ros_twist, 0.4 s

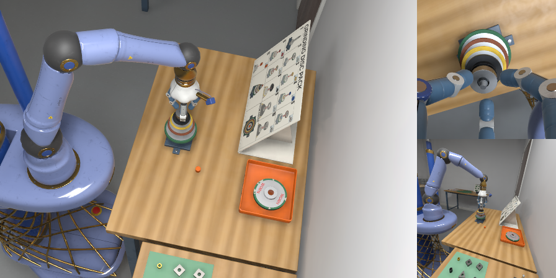R 417 231 181, 0 0 -100, -77 -63 0, 35, tips 0 -25 146, 22 13 146, -22 13 147. Base. Camera 559 -595 1402, -3 52 -86, 98 19 8

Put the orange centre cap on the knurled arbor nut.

twist: {linear: {x: 0.115, y: -0.153, z: 0.029}, angular: {x: 0.00, y: 0.00, z: 0.00}}
gripper: {position: 0.019}
thumb: {thumb_x: 0.000, thumb_y: 0.023, thumb_z: -0.008}
index: {index_x: -0.028, index_y: -0.016, index_z: -0.012}
middle: {middle_x: 0.027, middle_y: -0.015, middle_z: -0.014}
cmd_vel: {linear: {x: 0.000, y: 0.000}, angular: {z: 0.000}}
